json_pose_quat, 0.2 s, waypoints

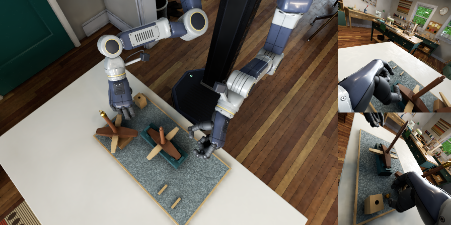R 603 -69 65, 3 3 -100, 70 71 4, 28, tips 15 25 124, 24 68 125, 6 68 126, -10 41 66, -22 39 60. L 606 193 124, 62 -53 -57, -64 -76 0, 19, tips 17 -23 106, 17 -71 108, 6 -43 74, -10 -41 66, -21 -40 60. Base. Camera 781 251 733, -34 -27 -90, -58 81 -2
{"right": {"position": [0.603, -0.069, 0.065], "rotation": [0.007, 0.381, 0.924, 0.021], "gripper": 0.028, "thumb": [0.015, 0.025, 0.124], "index": [0.024, 0.068, 0.125], "middle": [0.006, 0.068, 0.126], "ring": [-0.010, 0.041, 0.066], "little": [-0.022, 0.039, 0.060]}, "left": {"position": [0.606, 0.193, 0.124], "rotation": [0.161, 0.833, -0.303, 0.433], "gripper": 0.019, "thumb": [0.017, -0.023, 0.106], "index": [0.017, -0.071, 0.108], "middle": [0.006, -0.043, 0.074], "ring": [-0.010, -0.041, 0.066], "little": [-0.021, -0.040, 0.060]}, "base": [0.000, 0.000, 0.000]}

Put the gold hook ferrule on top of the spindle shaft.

{"right": {"position": [0.603, -0.069, 0.050], "rotation": [0.009, 0.381, 0.924, 0.024], "gripper": 0.027, "thumb": [0.015, 0.026, 0.124], "index": [0.024, 0.066, 0.125], "middle": [0.006, 0.065, 0.125], "ring": [-0.010, 0.041, 0.067], "little": [-0.021, 0.039, 0.060]}}
